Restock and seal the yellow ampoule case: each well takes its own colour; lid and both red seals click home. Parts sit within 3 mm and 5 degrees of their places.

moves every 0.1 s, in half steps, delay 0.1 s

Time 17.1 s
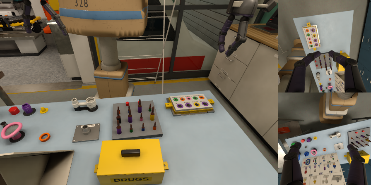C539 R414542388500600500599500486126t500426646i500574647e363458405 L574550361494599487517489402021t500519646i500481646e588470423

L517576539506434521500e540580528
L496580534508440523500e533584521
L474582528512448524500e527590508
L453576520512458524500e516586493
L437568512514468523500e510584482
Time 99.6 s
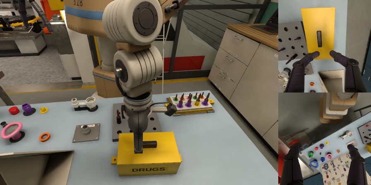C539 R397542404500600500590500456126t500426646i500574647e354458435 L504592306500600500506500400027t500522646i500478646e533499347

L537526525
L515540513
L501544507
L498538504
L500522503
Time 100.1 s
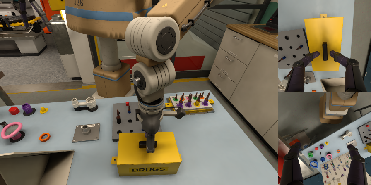C539 R397542404500600500590500456126t500426646i500574647e354458435 L509601309501600500505500400027t500522646i500478646e537504347

hold
hold
hold
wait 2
L497496503
L496496501
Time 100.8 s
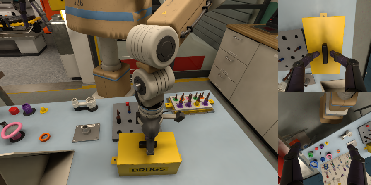C539 R397542404500600500590500456126t500426646i500574647e354458435 L509603309500600500505500400027t500522646i500478646e537505347

hold
hold
hold
L501498504t500496500i500504500
hold
Lt500496500
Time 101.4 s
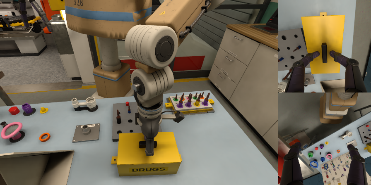C539 R397542404500600500590500456126t500426646i500574647e354458435 L509603309500600500505500400023t500520646i500480646e536505347

Lt500496500i500504500
Lt500496500i500504500
Lt500496500i500504500
Lt500496500i500504500
Lt500501500i500504500
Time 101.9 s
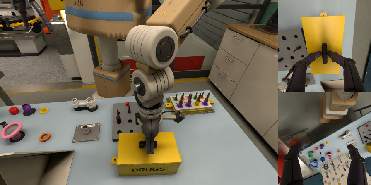C539 R397542404500600500590500456126t500426646i500574647e354458435 L509603309500600500505500400012t500514646i500486646e536505347

Lt500496498i500505498
L500492503t500486494i500519491
L500472503t500477488i500531482
L498446504t500475487i500534479
L498424507500502500500i500535479
L501414513500506500500
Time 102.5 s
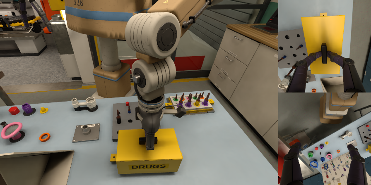C539 R397542404500600500590500456126t500426646i500574647e354458435 L509594309500600499505499400007t500511645i500487646e539500348

L502420531500518500500i500535478
L503432552500528500500
L504446565501534499500e533466518
L505452569501536499500e533462521
L505458572501536499500e531466521
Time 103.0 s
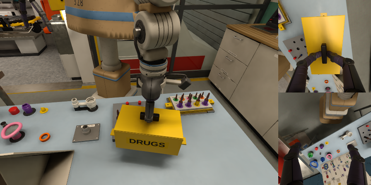C539 R397542404500600500590500456126t500426646i500574647e354458435 L510578321500600499481499402007t500511645i500487646e549490353

L504464571503536500500e526476519
L501480557503528500500
L502496542501522499500
L499502523
hold
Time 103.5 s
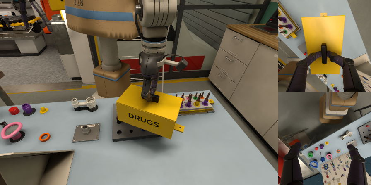C539 R397542404500600500590500456126t500426646i500574647e354458435 L510574333501600499460499408007t500511645i500487646e554487357

L498496504
L498494504501500501500
hold
L500496503
hold
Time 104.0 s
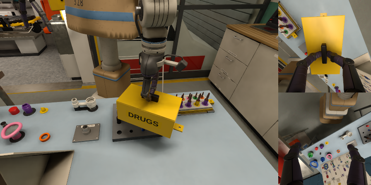C539 R397542404500600500590500456126t500426646i500574647e354458435 L510574333500600500460500408007t500511645i500487646e555487357

B500500507
B500500520
B501499535
B501499549
B501499561
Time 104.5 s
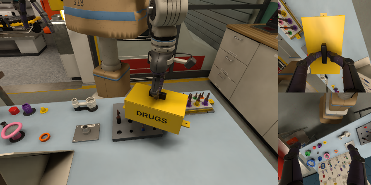C539 R401542399500600500593500464126t500426646i500574647e356458426 L520574338500600500468500405007t500511645i500487646e562487366

B501499570
B501499575
B502499577
B502499577
B501499573
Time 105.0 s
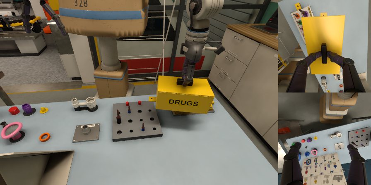C539 R417542385500600500600500490126t500426646i500574647e366458400 L548574359500600500494500400007t500511645i500487646e581487396

B501500564
B501500556
B501499543
B500499529
B500500514
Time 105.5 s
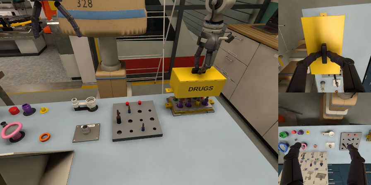C539 R429542379499600500600501509126t500426646i500574647e376458384 L563575377500600500512500401007t500511645i500487646e589487419

hold
hold
hold
hold
L501522504501500499500
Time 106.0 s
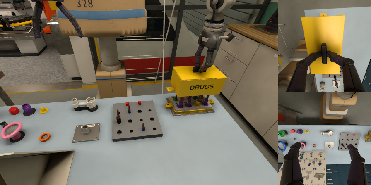C539 R430542379500600500600500509126t500426646i500574647e377458383 L564575377500600500513500401007t500511645i500487646e589487420

L504550504503500497500
L504566504503498497500
L500566503
L497562503500500500500
L497552503
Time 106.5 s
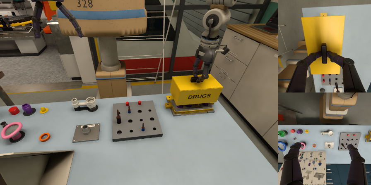C539 R430542379500600500600500509126t500426646i500574647e377458383 L565591378501600502514502401007t500511645i500487646e588495416

L498528504
hold
L497496503
hold
hold
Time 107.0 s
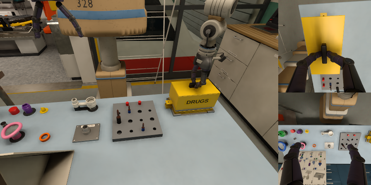C539 R430542379500600500600500509126t500426646i500574647e377458383 L565595378501600502514502401007t500511645i500487646e588497415

L497496503
L496498504
L496502504
L497506503
L499508501
L499506501e501512499
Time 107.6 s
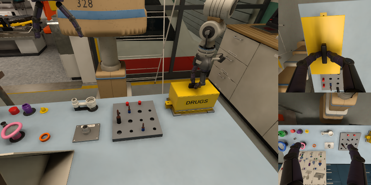C539 R430542379500600500600500509126t500426646i500574647e377458383 L564596378501600502514502401007t500511645i500487646e588498415

L497506503
L498506504
L497508503
L497510503
L496514504
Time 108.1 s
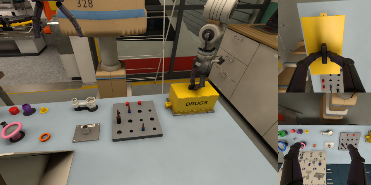C539 R430542379500600500600500509126t500426646i500574647e377458383 L565598378501600502514502401007t500511645i500487645e588500415

L496518504
hold
hold
hold
hold
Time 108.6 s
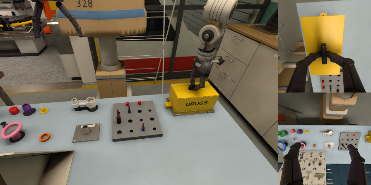C539 R430542379500600500600500509126t500426646i500574647e377458383 L565599378501600502514501401007t500510644i500487645e588500415

L496506504t500488495i500519492
L496498504t500501500i500501500
L496496504t500502500i500498500
L493494504t500504500i500497500
L476480504t500503500i500497500
L455468502
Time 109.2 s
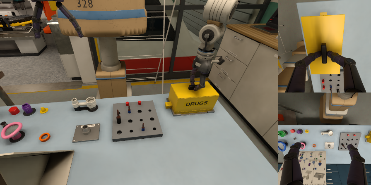C539 R430542379499600500600500509126t500426646i500574647e377458383 L563597378501600502514502401015t500515645i500483645e588499415

L422478499t500502500
L395498497t500502500
L384516497499500501500t500502500i500499500
L384522497t500503501i500498501
L383524498t500503501i500498501e423520430
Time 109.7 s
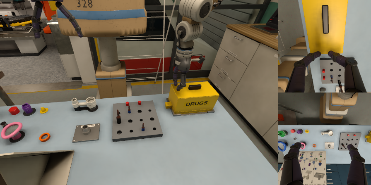C539 R430542379500600500600500509126t500426646i500574647e377458383 L538598376501600501514501401020t500518645i500481646e576501401

L384524497499500501500t500503501i500498501e413520431
L385530498
L390534497
L394546498499500501500i500499500
L408558499
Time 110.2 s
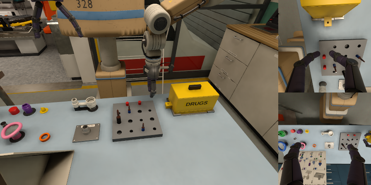C539 R430542379500600500600500509126t500426646i500574647e377458384 L510607375501600501514501401025t500521646i500480647e553509386

L442560500
L476554501
L497532503
L503512503
hold
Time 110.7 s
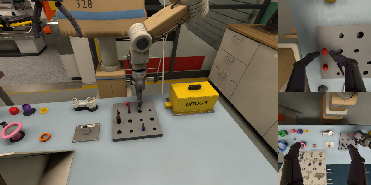C539 R430542379500600500600500509126t500426646i500574647e377458384 L502618375501600501514500401025t500521646i500479647e544518384

L501496501499500501500
L499496501
Lt500496500i500505500
L503498503
Lt500496500i500505500
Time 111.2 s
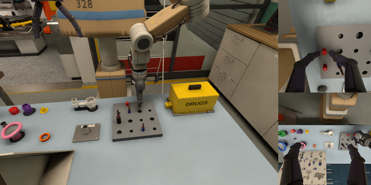C539 R430542379500600500600500509126t500426646i500574647e377458384 L502618374500600500514500401019t500518646i500482647e545518385

Lt500496500i500505500
Lt500496500i500505500
Lt500496500i500505500
Lt500494498i500510496
Lt500481490i500529484
L500494503t500470481i500543469
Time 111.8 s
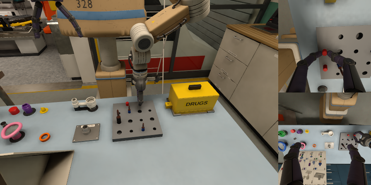C539 R430542379500600500600500509126t500426646i500574647e377458384 L502618375500600500514500401010t500514646i500487647e545518385

L500470503t500468479i500545465
L503442503t500468480i500546465
L510412502i500546464e520436498
L521400505
L548408507
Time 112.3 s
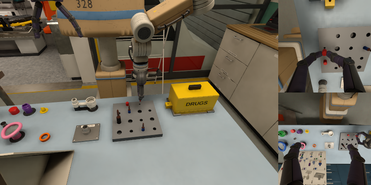C539 R430542379500600500600500509126t500426646i500574647e377458383 L503608375500600500514500401007t500511644i500488646e548510384

L579426508
L603450510
L613470512
L619478512
L620480510e586482573
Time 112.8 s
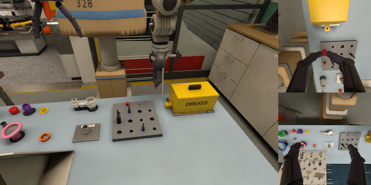C539 R430542379500600500600500509126t500426646i500574647e377458383 L527591377499600500514500401007t500511644i500488646e573498398

L617480510
L613480512
L614478510
L614478510
L616478512
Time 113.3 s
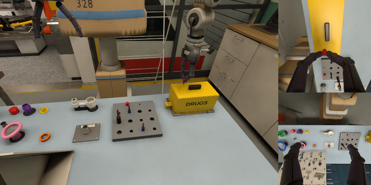C539 R430542379500600500600500509126t500426646i500574647e377458383 L557586379499600500514500401007t500511644i500488646e590496419

L614480510
L611484510e521498549
L609498510e515500536
L582538505
L554580504
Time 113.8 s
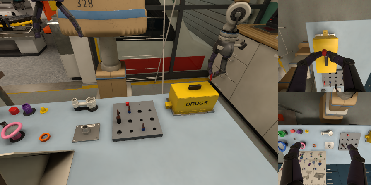C539 R430542379500600500600500509126t500426646i500574647e377458383 L587584382499600500514500401007t500511644i500488646e595497431

L527606502
L513608502
L501592501
L496568501
L493536501
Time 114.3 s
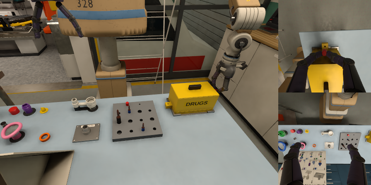C539 R430542379500600500600500509126t500426646i500574647e377458383 L593609382500600501514501401007t500511644i500488646e593507425

hold
L496498501
hold
hold
hold
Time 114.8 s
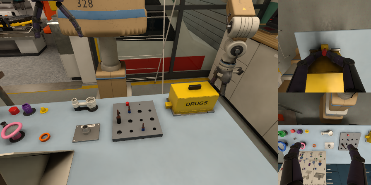C539 R430542379500600500600500509126t500426646i500574647e377458383 L593613382500600500514500401007t500511644i500488646e593508425

Lt500470481
L500496503
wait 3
L497498503
L496500501
L496502501
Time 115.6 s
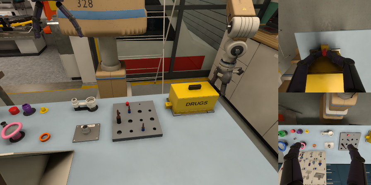C539 R430542379500600500600500509126t500426646i500574647e377458383 L593613382500600500514500401007t500512644i500488646e593508424

L497504503
L497508503
L497508503
L496508501
L497508500
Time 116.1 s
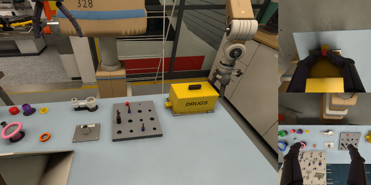C539 R430542379500600500600500509126t500426646i500574647e377458383 L592616382500600500514500401007t500512644i500488646e592509424

L499506501
hold
hold
hold
L497500503
L499504501
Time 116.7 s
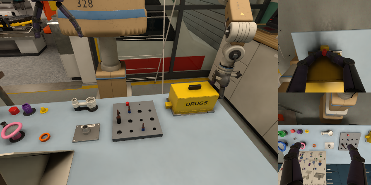C539 R430542379500600500600500509126t500426646i500574647e377458383 L592617382500600500514500401007t500512644i500488646e592510423

L499506501
L497510503
L497512503
L499514501
L499518501
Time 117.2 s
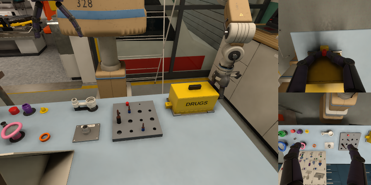C539 R430542379500600500600500509126t500426646i500574647e377458383 L592618382500600500514500401007t500511644i500488645e591510422

L498520504
Lt500470481i500546466
hold
hold
L498508504t500484492i500527487
L498502504t500501500i500501500
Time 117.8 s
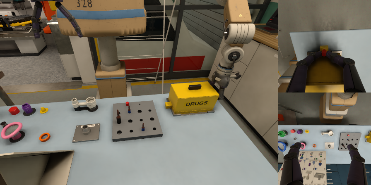C539 R429542379500600500600500509126t500426646i500574647e377458383 L592618382500600500514500401007t500511643i500487645e591511422

L498500504t500502500i500499500
L498498504t500503500i500497500
Lt500503500i500497500
L497490503499498499500
L496462504499494499500
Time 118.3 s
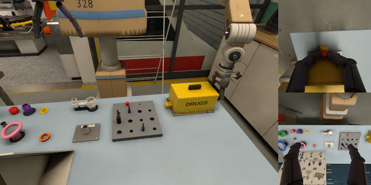C539 R430542379499600500600501509126t500426646i500574647e377458383 L593618382500600500514500401015t500516644i500483645e592510423

L494430503500490500500t500501500i500498500
L493402501500482500500t500503502i500498501
L487390501500476500500t500504502i500497501
L473384501501472501500
L455392499501470501500t500502501
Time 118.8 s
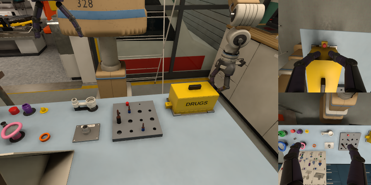C539 R430542379500600500600500509126t500426646i500574647e377458383 L591597382500600499528499404022t500519645i500481646e595501431

L425426496501464501500t500502500e492470483
L398460494503458500500e484474460
L384484491503456500500t500501500e476482443
L381494491501454501500e466478435
L380496492501454501500e460480428
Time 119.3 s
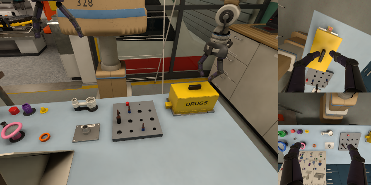C539 R430542379499600500600501509126t500426646i500574647e377458383 L572585380501600499555499417025t500521646i500480646e593496425

L379496494501454501500e453486424
L379498494500454503500e441494421
L381500494499454501500e434496422
L379498491499454501500e422486420
L380496492500454503500e417488427
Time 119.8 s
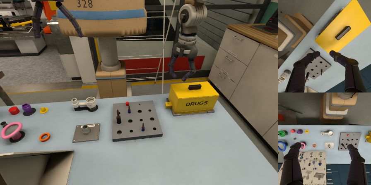C539 R430542379499600500600501509126t500426646i500574647e377458383 L538585377501600499586499449025t500522646i500480646e576492401

L381496494501454501500e411496432
L383498492501454501500e410504439
L383498492500454503500e401504448
L381500494499454501500e394494455
L387514494499456501500e394502463
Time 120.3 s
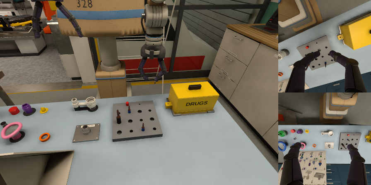C539 R430542379500600500600500509126t500426646i500574647e377458383 L508585374500600500599500487025t500522646i500480646e550491386

L400532493499458501500
L427564495499462501500
L453594497499466501500
L479608501499472501500
L493608501499476501500
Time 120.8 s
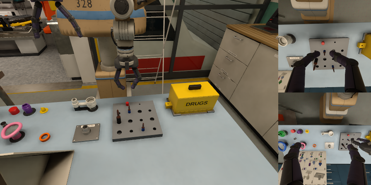C539 R429542379500600500600500509126t500426646i500574647e377458383 L488600372501600500598499520025t500522646i500480646e532505381

L500592500499482501500
L501568501499490501500
L504534502499496501500
hold
hold
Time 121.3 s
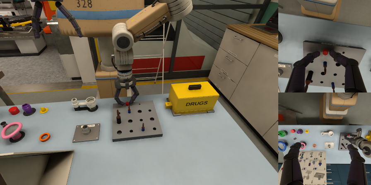C539 R430542379500600500600500509126t500426646i500574647e377458383 L487618372500600500595500531025t500522646i500480646e530517382

hold
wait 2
L503498503
hold
hold
L501498501
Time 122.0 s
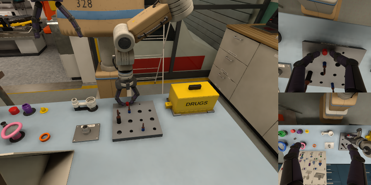C539 R430542379500600500600500509126t500426646i500574647e377458383 L488618372500600500595500531025t500522646i500480646e530517382

hold
Lt500495500i500504500
L500498506
Lt500495500i500504500
L500498506t500495500i500504500
Lt500495500i500504500
Lt500495500i500504500
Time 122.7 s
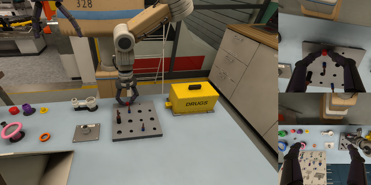C539 R430542379500600500600500509126t500426646i500574647e377458383 L488618373500600500595500531013t500515646i500485646e530517382

Lt500494498i500509497
Lt500481490i500528485
L500494503t500470481i500543470
L500472503500496500500t500468478i500546465
L506448503500490500500t500468479i500546465
